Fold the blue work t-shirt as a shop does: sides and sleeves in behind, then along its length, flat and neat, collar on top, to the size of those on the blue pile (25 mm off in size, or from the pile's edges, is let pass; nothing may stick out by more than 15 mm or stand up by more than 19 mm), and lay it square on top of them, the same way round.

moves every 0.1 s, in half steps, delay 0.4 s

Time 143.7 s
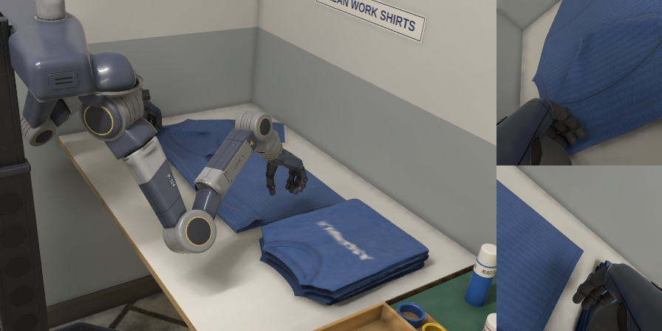C529 R535698585500600500584500554037t515521624i521572625m504573626r487573622l473575609e482685510 L430719694487598488428483433036t515479624i521428625m504427626r487427621l472425609e358692641

R463504505 L500474500506500495500
R460506504 L501476499504500496500
R459512506 L506482497506500495500
R456516506 L510490499504502493500
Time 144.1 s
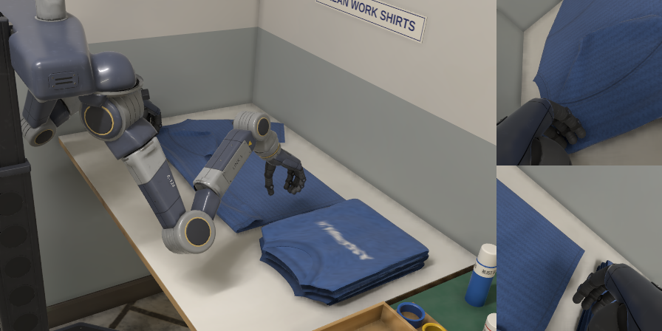C529 R533699585500600500584500554037t515521624i521572625m504573626r487573622l473575609e481686510 L429718693488599489427484433036t515479624i521428625m504427626r487427621l472425609e358692641

R456518506e467516500 L517496501504504493500
R459522506e466516499 L524500502506506495500
R462524503 L532500502506508495500
R465526503 L534502504504508493500
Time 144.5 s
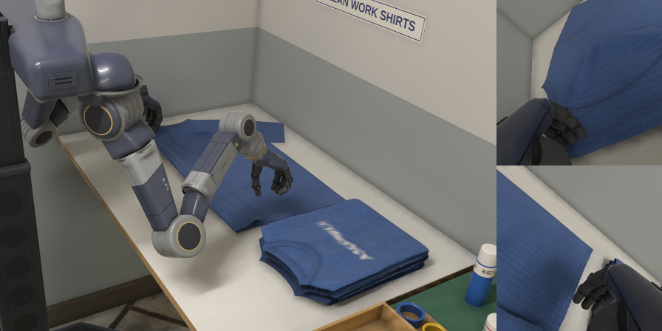C529 R525701586500600500584500554037t515521624i521572625m504573626r487573622l473575609e476689511 L431714694492599493427489433036t515479624i521428625m504427626r487427621l472425609e358693640

R469528502 L528502504506506492500e503498509
R472528499 L521502502506506492500
R475530499 L514506500
R477534499 L508512500
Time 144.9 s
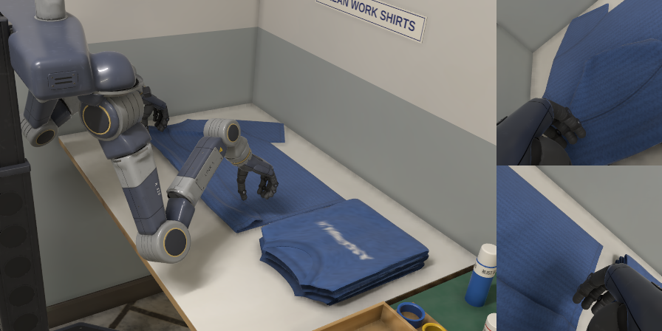C529 R516706588500600500584500554037t515521624i521572625m504573626r487573622l473575609e468693511 L437714695496600497423495436036t515479624i521428625m504427626r487427621l472425609e359693641

R482536498 L504520499
R486534497e441510517 L501524499
R489532497e454506510 L501522499
R493526498e467504506 L500518497
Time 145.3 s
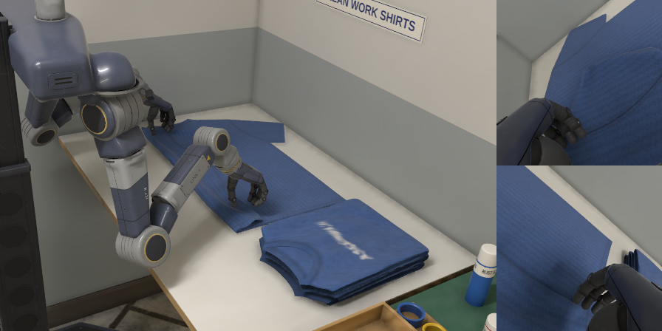C529 R510713588500600500584500554037t515521624i521572625m504573626r487573622l473575609e457697513 L441715696500600500421500439036t515479624i521428625m504427626r487427621l472425609e359693642

R496514498e484502504 L499512499
Re494500500
Rm500499500
Li500500501
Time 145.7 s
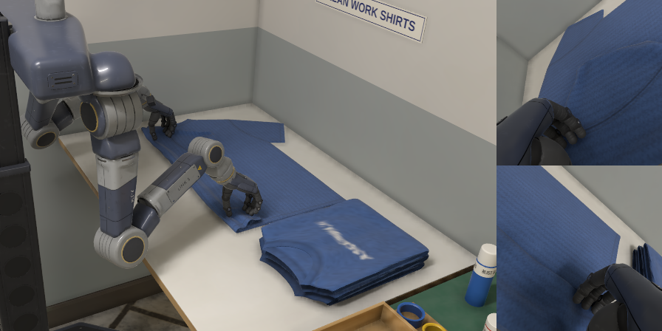C529 R508720588500600500584500554037t515521624i521572625m504573626r487573622l473575609e444700516 L442720696500600500421500439036t515479624i521428625m504427626r487427621l472425609e360694639

hold
R499504499
R499506499 L499504499i500499500
hold
Rm501500500
hold
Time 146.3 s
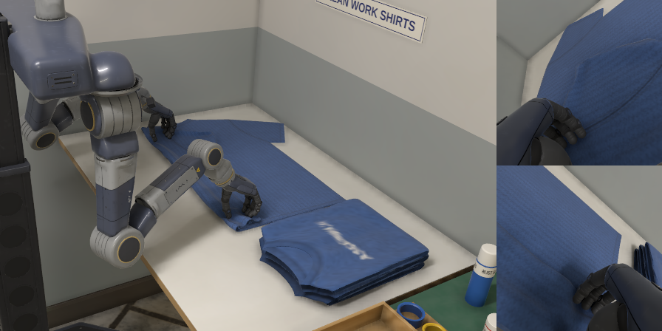C529 R508721588500600500584500554036t515521624i521572625m504573625r487573622l473575609e442700516 L442721696500600500421500439036t515479624i521428626m504428625r487427621l472425609e361694638

hold
R493504496i501500500 L496504496
R487504493 L490504493
R485504490 L483504488
R482504487 L479504487
R481504485 L479504487t500502500
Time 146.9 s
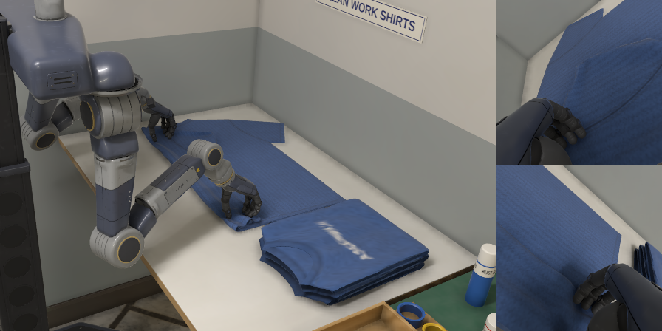C529 R508721588501600500584500554036t515521624i521572625m504573625r487573622l473575609e442700516 L442721696501600500421500439036t515479624i521428625m504427625r487427621l472425609e361694638

R479504487t500498500m499499500 L481502488
R483504488i499500501e522486462 L483500491m499501499e534518454
R485504490t500497501e524486467 L486502491t500502500e563528435
Re515492481 L492504491e548518455
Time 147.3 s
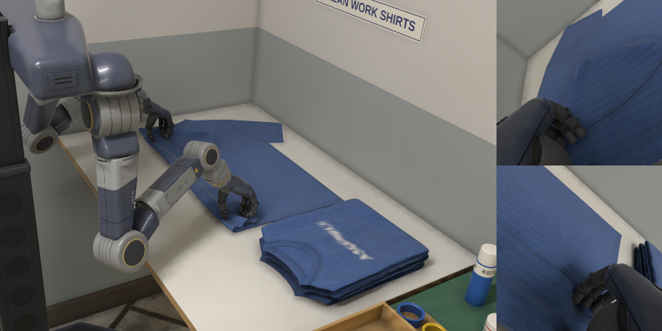C529 R505721586501600500584499554035t515522624i522573625m505573625r487573622l473575609e446698509 L440721694501600500421501439036t515478624i521427626m504427625r487427621l472425609e360695634

Ri500499500
L496502498i500501500
Ri500498499 Lt500502501m501500501
R497504497 L496502498
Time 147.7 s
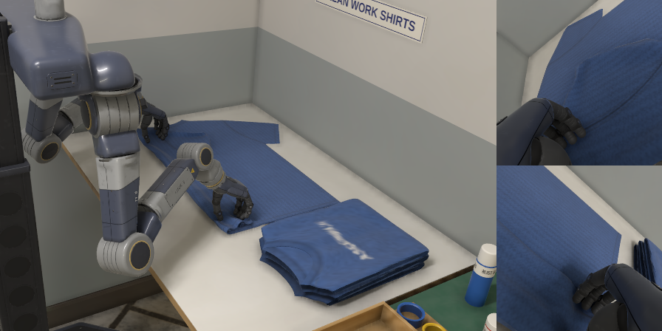C529 R502721584501600500584499554036t515522624i521573626m504573625r487573622l473575609e450695501 L436721692501600500421501439036t515478624i521427626m503427625r487427621l472425609e367699624

R492504494t500497500 L492502494e523506478
R485504490e518486472 L486502491i500501499e547508456
R482504487e522480462 L481502488
R481504485e521478464 L478504485
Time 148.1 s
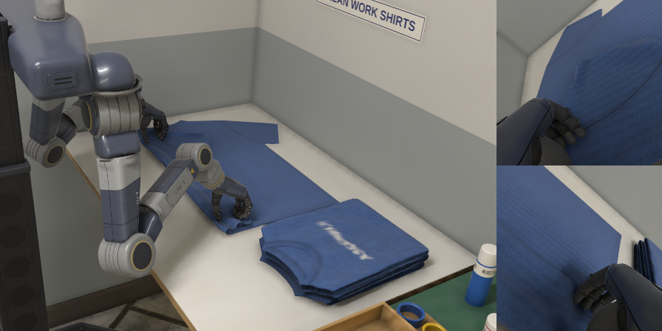C529 R501721584501600500584499554036t515522625i521573626m504572625r487573622l473575609e450695501 L436721692501600500421500439036t515479624i521427626m503428625r487427621l472425609e369699622

R476504484m501501501e518478464 L474504484t500502500i500501500
R474504484e520476462 L471502484e550496453
R472504482e525472463 L469504482e537494460
R471504481t499498500i501500500e531468463 L468504481e529494464
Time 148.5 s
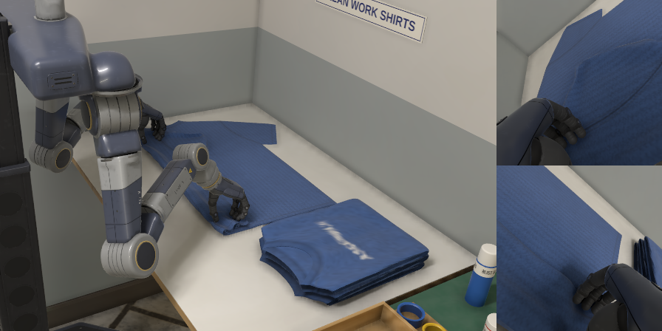C529 R499721583500600500584500554036t515521625i521572625m504572625r487573622l473575609e453693497 L434721690501600500421501439036t515479625i521428625m504428625r487427621l472425609e377701615

R471504481e534466463 L467502479e522494468
R469504482e535464467 L467502482e518494472
R469504482m499500500e533464471 L467504482e514492474
R469504482t500498500i499500500e533464474 L467504479i500500501e509494475
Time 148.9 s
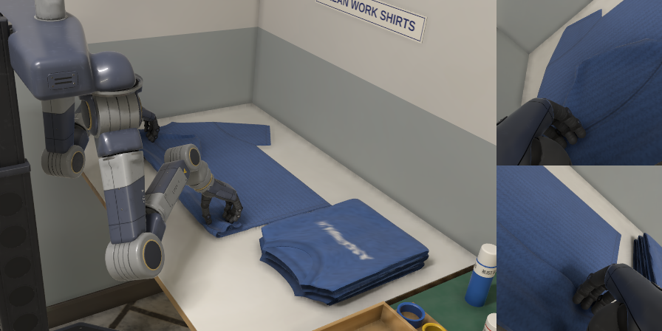C529 R494721579501600500584499554037t515521624i521572625m505573626r487573622l473575609e457688489 L428721687501600500421501439036t515479624i521428625m504428625r487427621l472425609e388700605

R470504479e535464478 L467502479t500503500e505494476
R471504481e535464481 L468502481e503494480
R472504482e527470485 L469504482i500501500e502494482
R474504484e519476488 L471504484
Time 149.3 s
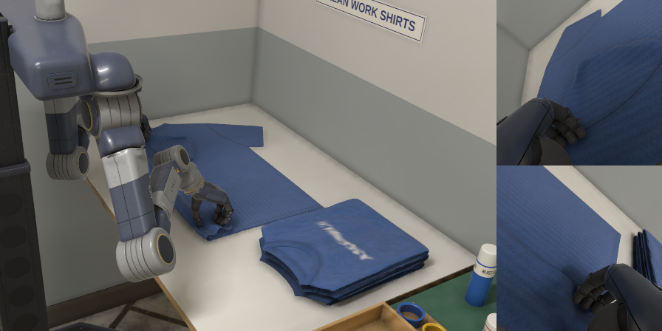C529 R488721575501600500584499554037t515521624i522572625m504573626r487573622l473575609e464680482 L422721683501600500421501439036t515479624i521428625m504428625r487427621l472425609e392698599

R475504485e510484490 L472504485
R476504487e507488493 L474504486
R479504487t501499501e520482495 L478502488t500501501
R483504488e534476501 L482504490e500496492
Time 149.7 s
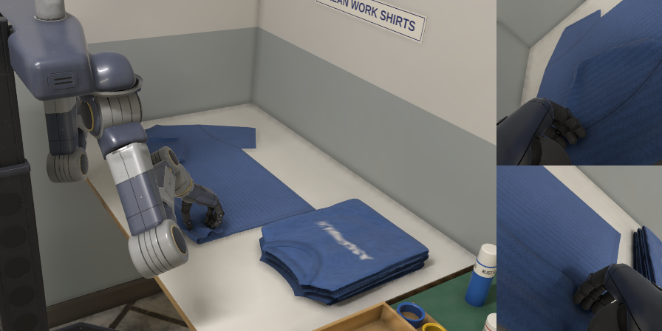C529 R483721572501600500584499554037t515521624i521572625m504573625r487573622l473575609e470673479 L416721679501600500421501439037t515480624i521427626m504427625r487427621l472425609e394697594

Re525482504 L487504495
R494504497m501499500 Li500500499
hold
Ri501500500 Lt499502500m499500500
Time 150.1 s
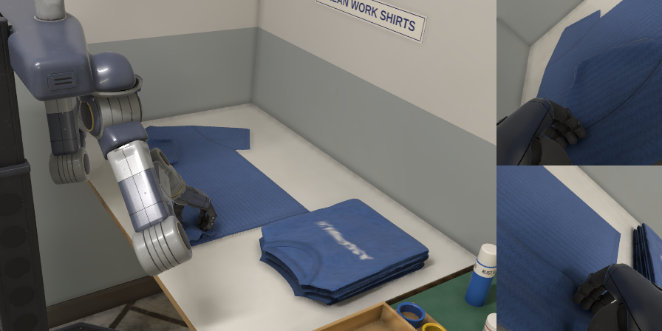C529 R478721569500600500584500554037t515521624i521572625m504573625r487573622l473575609e473670477 L411721675501600500421501439037t515480624i521428626m504428625r487427621l472425609e396696591

R499502499t500497500i501501500r500501500l500501500 L497500500t499503500m499499500l500499500
R500492500t500496500m499500500 L497486500
R500478500 L499470501
R500468503 L500460503m501500500
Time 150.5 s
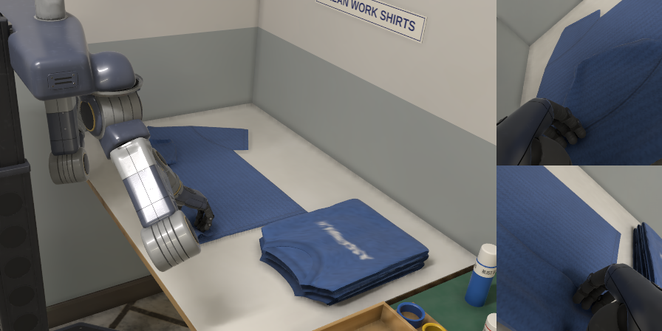C529 R477721568500600500584500554036t515522625i521572625m504573625r487573622l473575609e476668477 L410721675500600500421500439036t515479625i521427625m504428625r487427621l472425609e396695591

R501464501t500501500i499500500 L503460503t500499500i500500501
R503468503t500502500 L508464506500502500500
R504474504 L513470507
R508480506 L524472511500504500500
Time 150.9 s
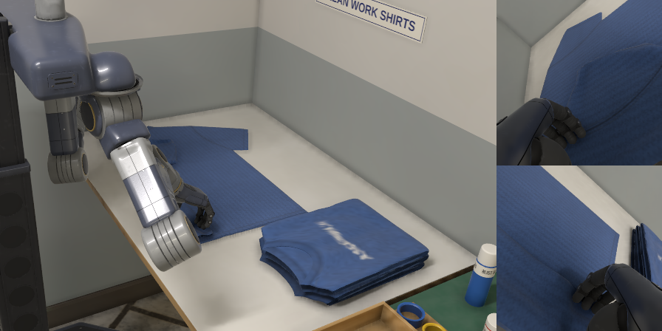C529 R477718568500600500584500554039t515519625i522573625m504572625r487574622l473576609e476668477 L410717675500600500421500439039t515481625i521427625m503427625r487427621l472424609e394696592

R518482508 L533474515500504500500
R527482511 L545474521500504500500
R534482512 L556476524501504499500
R542484515 L566478529501504499500
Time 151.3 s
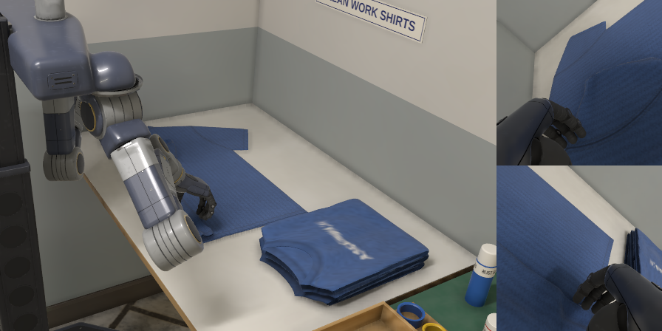C529 R478711569500600500584500554038t515520625i521573625m503572625r487574622l473576609e477668478 L413709676500600500420500440038t515480625i521427626m504427625r487427621l472424609e390698598

R548486518 L570480530499504499500
R553488519 L573484531499506499500
R557488520 L573490531501506499500e483486590
R559490522 L570494530e492484576
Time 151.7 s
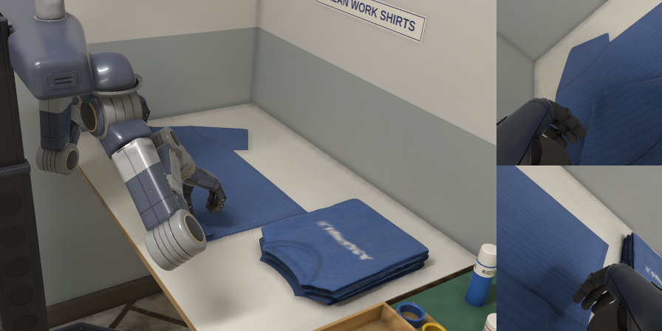C529 R485708571500600499584500554038t515520625i521573625m503572625r487574622l473576609e478669480 L424704681499600500418500442038t515480625i521427626m504427625r487427621l472424609e382701611

R559492522 L566496529502502496500e502484564
R556496519e525490515 L564498527e510484554
R552498517e524488513 L564500527503500494500e514482550
R550498516e521492516 L566500529
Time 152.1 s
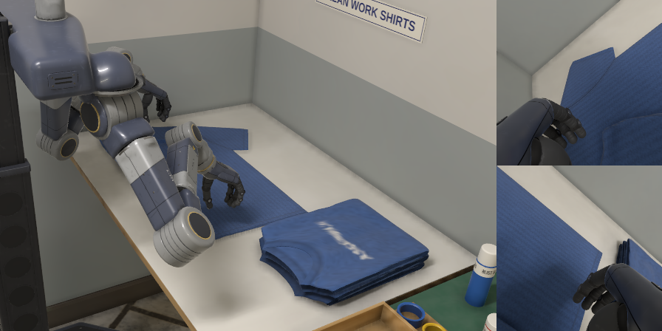C529 R497705576500600499584501554038t515520625i521573625m503573625r487574622l473576609e481670484 L440701689499600500416499446038t515480625i521427626m504427625r487427621l472424609e376699632

R550498516e519494515 L566500529503500494500
R549498517e521492516 L564500530503500494500
R549498517e521490516 L564502530503500494500
R549500517e519490518 L563502529
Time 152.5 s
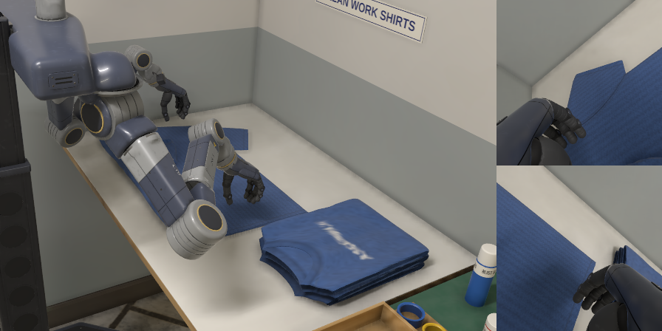C529 R509705581500600499584501554038t515520625i521573625m503573625r487574622l473576609e487668488 L455701695501600501416502446038t515480625i521427626m504427625r487427621l472424609e377694646

R549500517e521490519 L560502529504500496500
R546498517e521490519 L560502529
R545498516e519490520 L557502529502500496500
R543498517e519490520 L554502529503498494500
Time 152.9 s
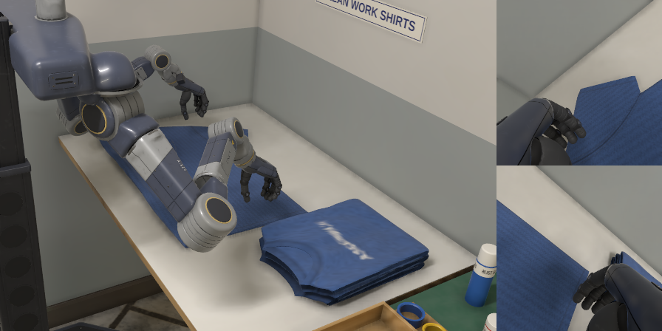C529 R520705585500600499584501554038t515520625i521573625m503573625r487574622l473576609e491666492 L469701702504600502416504446038t515480625i521427626m504427625r487427621l472424609e383689656

R541500517e518492522 L551504528503498494500
R538502517e516492520 L547506527503500494500
R535504517 L546508525504500493500
R532504517 L542512524504500493500
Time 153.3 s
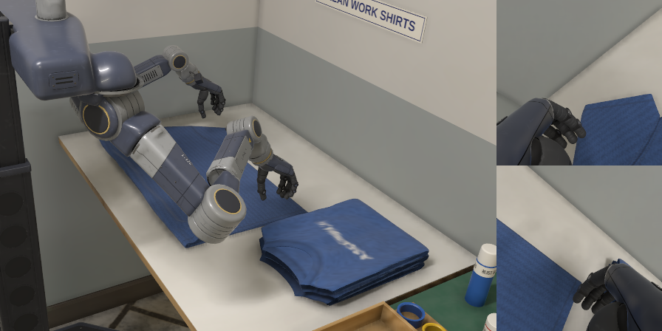C529 R531705589500600499584501554038t515520625i521573625m503573625r487574622l473576609e496664496 L483702709506600504416507446038t515480625i521427626m504427625r487427621l472424609e391683664

R531506515 L538514522504500493500
R529508514 L535516522
R526510514 L533514521504500496500
R524508513 L531512518503500494500
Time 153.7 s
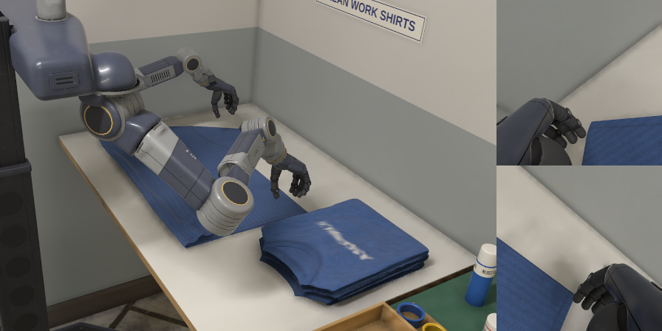C529 R540705593500600499584501554038t515520625i521573625m503573625r487574622l473576609e499662501 L494704715510599506416511446038t515480625i521427626m504427625r487427621l472424609e398679667

R518506510 L524512513503500494500
R508502506 L513506507
R501500501
hold
